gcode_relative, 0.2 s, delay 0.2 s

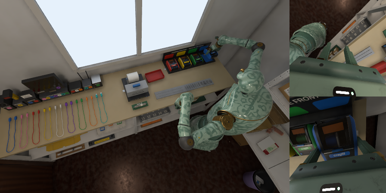R 503 -546 933, 18 -9 -98, -45 -89 0, 107. L 376 294 998, -1 0 -100, 100 3 -1, 43. Base. Camera 339 816 2043, 28 -36 -89, -75 -66 3

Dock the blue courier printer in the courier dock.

T1 G91 G1 X0.0 Y-0.1 Z-0.8 A0.1 B0.2 C-0.2 S98.0
